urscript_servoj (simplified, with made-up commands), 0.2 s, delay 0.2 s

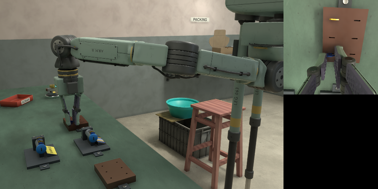R joints 17 102 95 51 77 94 38, 721 -455 859, 0 0 -100, -96 28 0, 13. Torso joints 583. Camera 1151 274 1158, -71 -66 -25, -68 73 0
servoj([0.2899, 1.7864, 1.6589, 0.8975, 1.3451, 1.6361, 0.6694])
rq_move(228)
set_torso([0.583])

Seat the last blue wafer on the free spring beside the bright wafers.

servoj([0.3282, 1.7723, 1.6639, 0.8101, 1.3332, 1.6721, 0.7340])
rq_move(255)
